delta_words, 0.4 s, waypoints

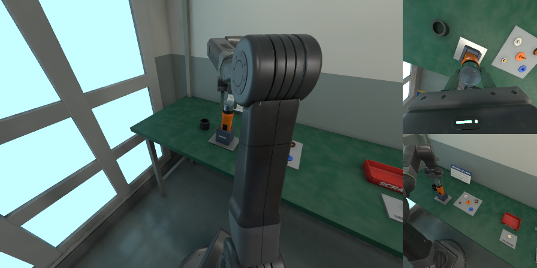R 121 306 615, 0 100 0, 100 0 -6, 47. Base. Camera 512, 0 60 80, 100 0 0

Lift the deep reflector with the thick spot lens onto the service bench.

R left 60 up 10 away 10 tipaway 0 close 10 B500500500
